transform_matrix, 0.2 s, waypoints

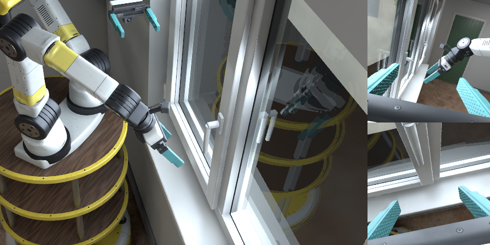R 586 -146 1203, 42 37 -83, 71 -71 4, 110. L 319 118 1376, 77 -64 -7, -63 -77 3, 110. Camera 1020 -1109 2355, -28 66 -70, 89 45 6
right matrix: 0.569 0.706 0.422 0.586 0.602 -0.707 0.371 -0.146 0.561 0.043 -0.827 1.203; gripper: 0.110
left matrix: 0.076 -0.635 0.769 0.319 -0.019 -0.772 -0.635 0.118 0.997 0.034 -0.070 1.376; gripper: 0.110

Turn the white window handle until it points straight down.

done
